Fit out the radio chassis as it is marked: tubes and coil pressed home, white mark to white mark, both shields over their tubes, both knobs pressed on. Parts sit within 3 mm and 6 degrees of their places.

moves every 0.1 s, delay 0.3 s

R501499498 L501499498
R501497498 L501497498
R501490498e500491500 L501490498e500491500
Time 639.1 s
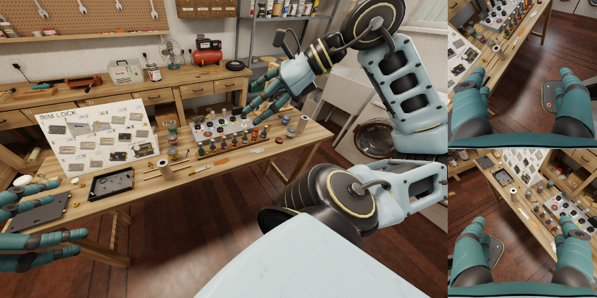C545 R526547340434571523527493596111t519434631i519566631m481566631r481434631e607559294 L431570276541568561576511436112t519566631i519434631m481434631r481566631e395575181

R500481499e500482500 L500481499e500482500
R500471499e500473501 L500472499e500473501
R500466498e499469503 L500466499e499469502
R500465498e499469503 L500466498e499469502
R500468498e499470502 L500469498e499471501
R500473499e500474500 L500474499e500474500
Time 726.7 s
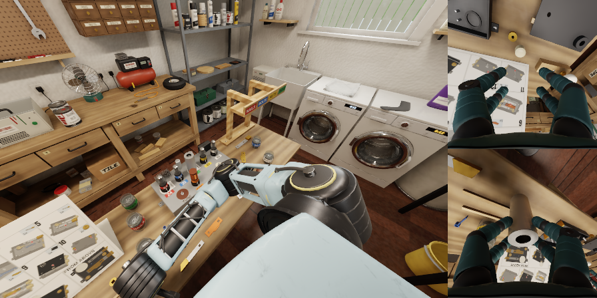C545 R448646256467594499478491403027t519478630i519522630m481523631r481477631e511599318 L357638206468595505457491410050t519533631i519467631m481467631r481533631e411555143

R501480502
R500465508500502500500
R499453518500505500500
R497448531500508500500t499509497i500485495m500484494r500516494
R496448543500510500500t499511496i500483494m500481493r500519493
R495453552500511500500t499513496i500481493m500479492r500521492
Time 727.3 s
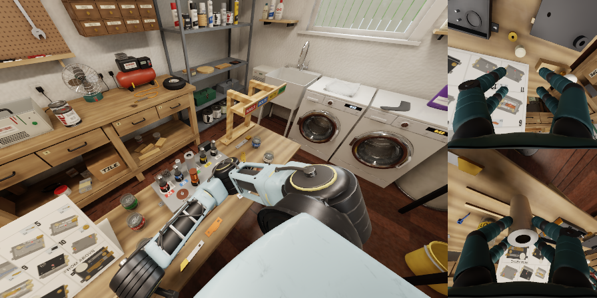C545 R447641256467594499478491403027t519478630i519522630m481523631r481477630e510597319 L356638206468595505457491410050t519533631i519467631m481467631r481533631e411555143

R494459558501511500500i500479493m500478492r500522492
R493464562501512500500i500479492
R493469565501512500500
R492473566500512500500
R492476567500512500500
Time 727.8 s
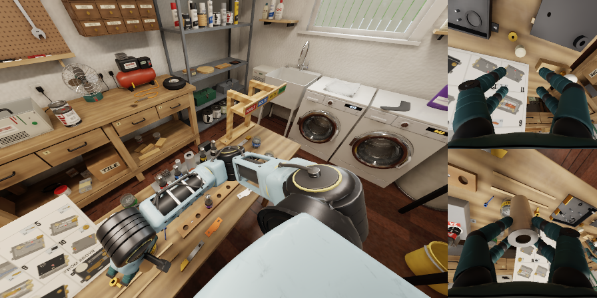C545 R445622273467594503465491407027t519478630i519522630m481523630r481478630e513590326 L357638206468595505457491410050t519533631i519467631m481467631r481533631e411555143

R492479568500512500500
R492481569501512500500
R492483570501512501500
R492486570501512501500
R492488570501512501500
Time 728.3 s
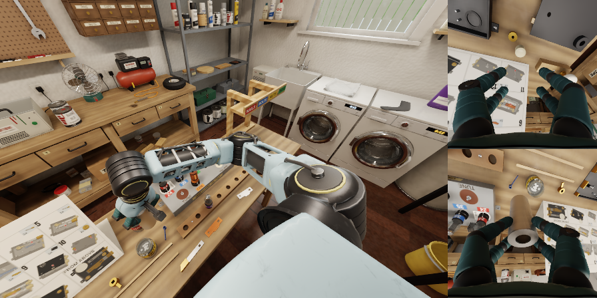C545 R441611299468595508450491414027t519478630i519522630m481523630r481478630e520582334 L357638206468595505457491410050t519533631i519467631m481467631r481533631e411555143

R493492569501512500500
R493496563501510500500
R495501553
R497504538
hold
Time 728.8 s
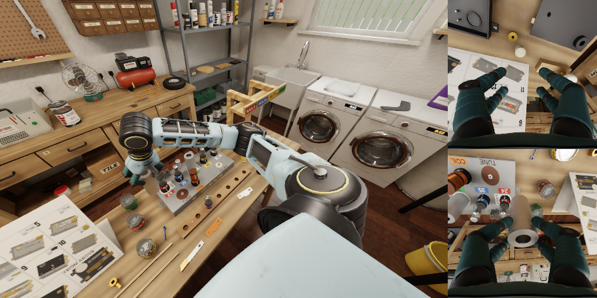C545 R437606327470594513437491423027t519478630i519522630m481523630r481478630e525577338 L356638205468595505457491410050t519533631i519467631m481467631r481533631e411555142

R501501509501501501500
hold
hold
hold
R501501500499500498500
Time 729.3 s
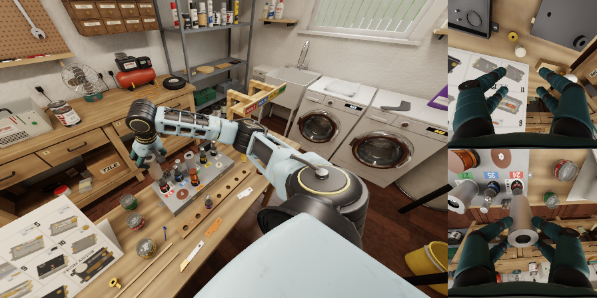C545 R436606342471594515433491426027t519478630i519522630m481523630r481478630e525576338 L357638205468595505457491410050t519533631i519467631m481467631r481533631e411555142

R500504500498500496500
R500509500
R501515500
R502527499
R502538500
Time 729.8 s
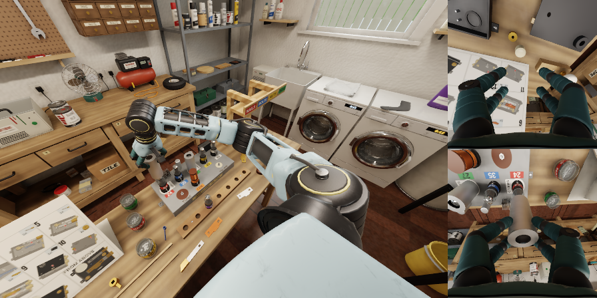C545 R436607342472595515432492427027t519478630i519522630m481523630r481478630e525576338 L356638205468595505457491410050t519533631i519467631m481467631r481533631e411555142

R502546499
R502549500
R502544500500500500500
R502537500
R502527499
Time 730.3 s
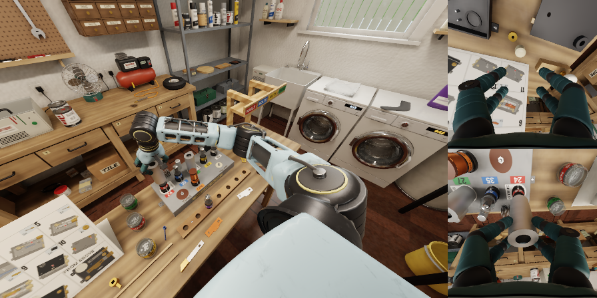C545 R435618343474596514432493427027t519478630i519522630m481523630r481478630e525580337 L357638205468595505457491410050t519533631i519467631m481467631r481533631e411555142

R502520499
R502514499
R502509500
R501505501
hold
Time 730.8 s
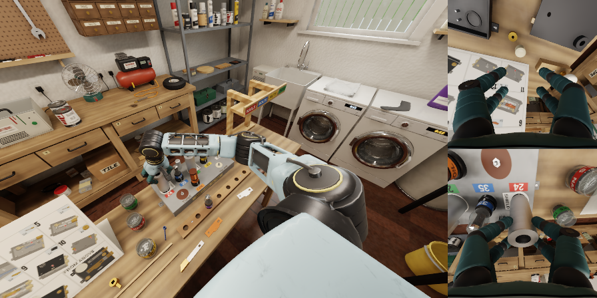C545 R435633342474596514432493427027t519478630i519522630m481523630r481478630e526585334 L357638205468595505457491410050t519533631i519467631m481467631r481533631e411555142

R502501500
hold
hold
hold
Rt500507498i500490497m500488497r500511497 L498505501501503500500
R502500500t501500500i500501500m500499500r500499500 L495511502502506500500
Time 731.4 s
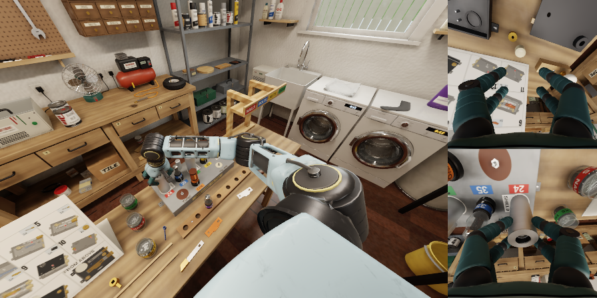C545 R435635343474596514432493427027t519478630i519522630m481523630r481478630e526586334 L356638206468595505457491410050t519533631i519467631m481467631r481533631e410555143

R501499500t500498500i500502500m500502500r500498500 L492519503504511501500
R501497500t500496500i500504500m500504500r500496500 L491525504506515501500
R502488500t499489500i500510500m500510500r500490500 L491529504507518501500
R504476500500498500500t499481500i500519500m500519499r500482500e501489506 L492529502507518500500
R511462499500493500500t499486500i500515500m500514500r500486500 L494526501506515501500
R520453498501487500500t500492500i500509500m500508500r500492500 L496521500505512501500
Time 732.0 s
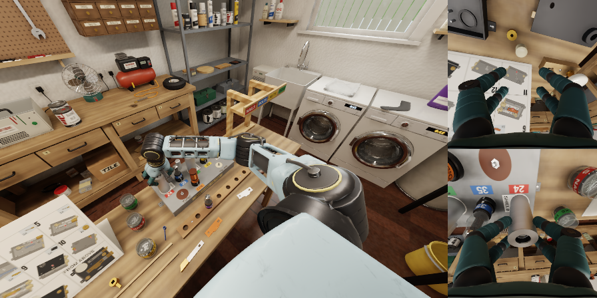C545 R435635342474596514432493427032t519476630i519525630m481526631r481475630e526586334 L354644207469594512448494415050t519533631i519467631m481467631r481533631e410557143

R534454496501482500500 L499513500
R547461495502479501500t500500501
R557473493502478500500
R563484493502477500500
R565495492501476500500
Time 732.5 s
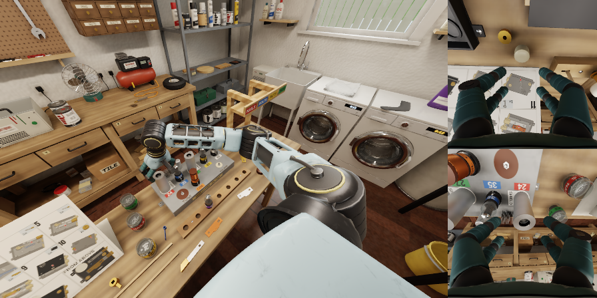C545 R440621342473595512441493420065t519459630i519541631m481541631r481460631e532580338 L351654208473593525432500426050t519533631i519467631m481467631r481533631e409561145

R566502492501476500500
R566508492501476500500
R565512491501476500500
R565516491502476500500
R564519491502476499500
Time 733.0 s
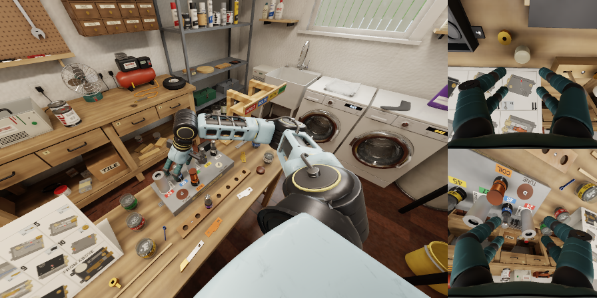C545 R463615339468595506469495405065t518459631i519541631m481541631r481460631e557574339 L351654208473593526432500427050t519533631i519467631m481467631r481533631e409561145

R562523492502476499500
R561525492501477500500
R558528492501478500500
R555529493501480500500
R545528494501484500500
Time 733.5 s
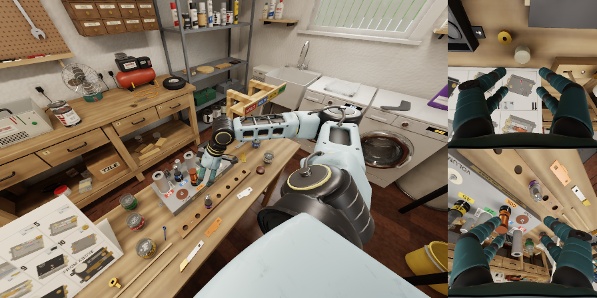C545 R488621336468595498501499400065t518459631i519541631m481541631r481460631e582559331 L351654208472593526432500427050t519533631i519467631m481467631r481533631e408561145

R535525496501490500500
R522517498
hold
hold
R502501499
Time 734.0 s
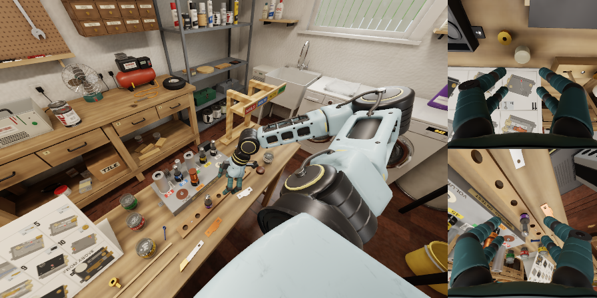C545 R508633333468594491527500404065t518459631i519541631m481541631r481460631e591544322 L351654208472593526432500427050t519533631i519467631m481467631r481533631e408561145

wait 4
R500500499
hold
hold
hold
L501507500500501500500t500499500i500501500m500501500r500499500
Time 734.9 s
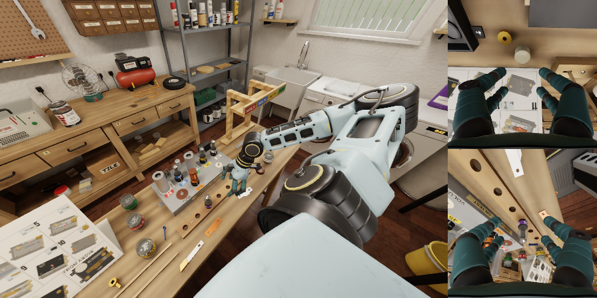C545 R511635333469595491528500404065t518459631i519541631m481541631r481460631e591543321 L351654208472593526432500427050t519533631i519467631m481467631r481533631e408561145

L500515500t500491499i500513498m500513498r500487498
L500522499501501499500t500496500i500503500m500503500r500497500
L501525499t500487497i500519495m500519495r500481495
L501522499t500502500i500497500m500497500r500503500
L501517500i500495501m500495501r500505501
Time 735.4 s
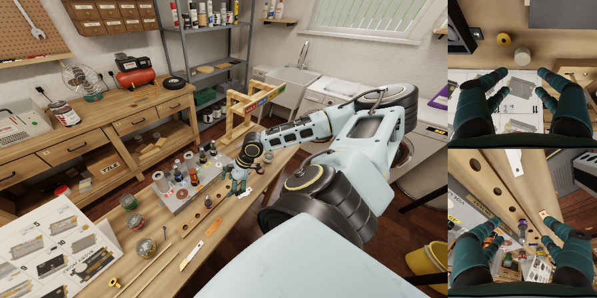C545 R511635333469595491528500404065t518459631i519541631m481541631r481460631e591543321 L351657208473593526431500427040t519529631i519472631m481472631r481528631e408562146

hold
hold
L501501499
hold
hold
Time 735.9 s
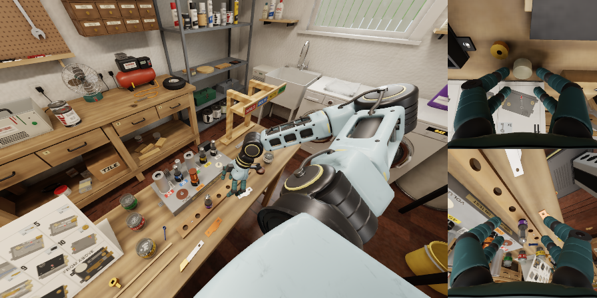C545 R511635333469595491528500404065t518459631i519541631m481541631r481460631e591543321 L351664208474593527431501428041t519529631i519472631m481472631r481528631e407567148

hold
Lt500495500i500505500m500505500r500495500
hold
Lt500495500i500505500m500505500r500495500
Lt500495500i500505500m500505500r500495500
Lt500496500i500505500m500505500r500495500
Lt500496500i500505500m500505500r500495500
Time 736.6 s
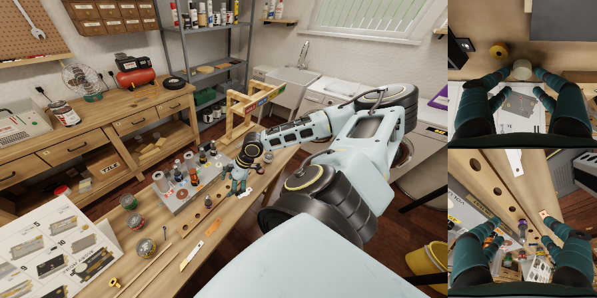C545 R511635333469595491528500404065t518459631i519541631m481541631r481460631e591543321 L351665208474593527431501428035t519525631i519474631m481474631r481526631e407567148

Lt500501500i500501500m500505500r500495500
Lt500501500m500505500r500495500
Lm500505500r500495500
Lm500505500r500495500
Lm500505500r500495500
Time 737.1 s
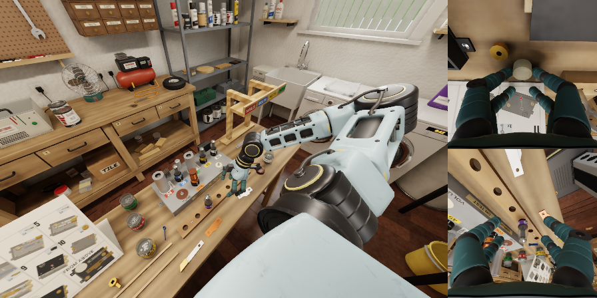C545 R511635333469595491528500404065t518459631i519541631m481541631r481460631e591543321 L351665208474593527431501428028t519522631i519478631m481481631r481519631e407567148

Lm500505500r500495500
Lt500491497i500515495m500512495r500488495
Lt500481493i500528488m500524487r500476487
Lt500475488i500537479m500531478r500469478
Lt500476489i500535480m500526481r500474481
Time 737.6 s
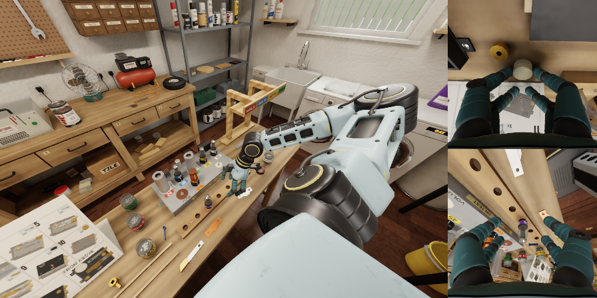C545 R511635333469595491528500404065t518459631i519541631m481541631r481460631e591543321 L351665208474593527431501428028t519523631i519478631m481489631r481512631e407567148

L502493501t500476490i500536480m500526482r500474482
L504481503
L512471511500501501500i500537479
L523465523500502500500
L534466535500504500500
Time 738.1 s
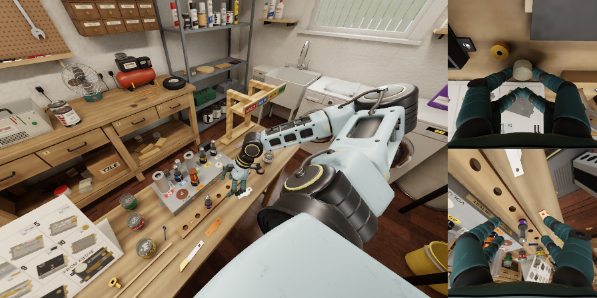C545 R511635333469595491528500404065t518459631i519541631m481541631r481460631e591543321 L351664208474593527431501428022t519520630i519481631m481495628r481505628e407567148

L541469543500506500500
L545474547500507500500
L547477549500507500500
L548479550500508500500
L548481550500508500500
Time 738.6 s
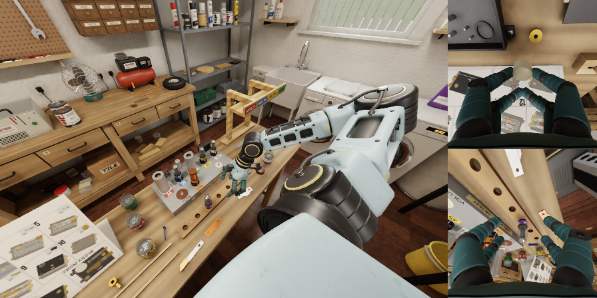C545 R511635333469595491528500404065t518459631i519541631m481541631r481460631e591543321 L362651219474593527428500431022t519520630i519481631m481495628r481505628e408562146

L549483550500508500500
L549484550501508500500
L549484550501508500500e489526530
L549485550501508499500e489528536
L549485550500507499500e489528542
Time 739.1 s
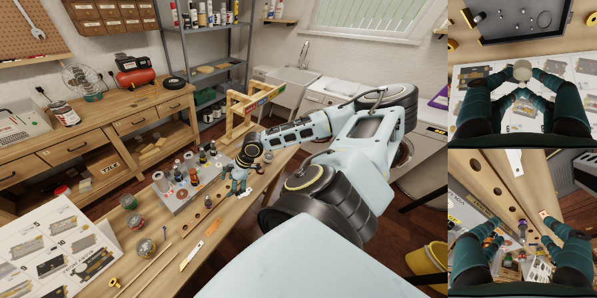C545 R511635333469595491528500404065t518459631i519541631m481541631r481460631e591543321 L381643240477593529421500439022t519520630i519481631m481495628r481505628e405568150

Re502504499 L549486551500507499500
L549486551500508500500
L549487551501508500500
L549487550501508500500
L549487550501508500500
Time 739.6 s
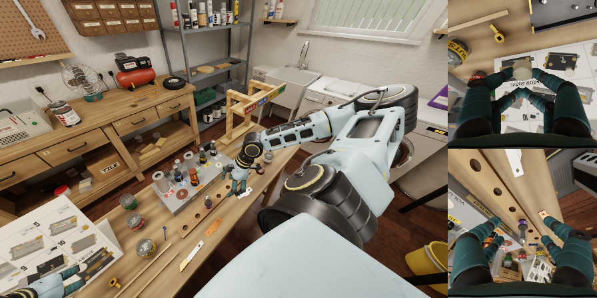C545 R511635333469595491528500404065t518459631i519541631m481541631r481460631e591544321 L400638260481593532415501447022t519520630i519481631m481495628r481505628e401579165

L549487550500508500500
L549488550500508500500
L549488550500508500500
L550489550501508500500
L549488550501507500500
